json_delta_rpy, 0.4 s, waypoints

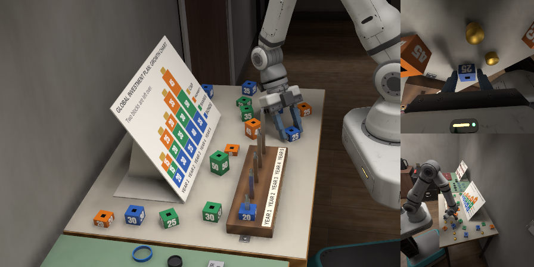R 310 -106 20, -21 45 -87, -91 -43 0, 46. Base. Camera 594 1162 861, -2 -84 -54, -99 8 -8

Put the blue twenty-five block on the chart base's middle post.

{"arm": {"position": {"x": 0.1, "y": 0.0, "z": -0.2}, "grip": 0.03}, "base": {"forward": 0.2, "left": 0.0, "turn_left": 0.0}}
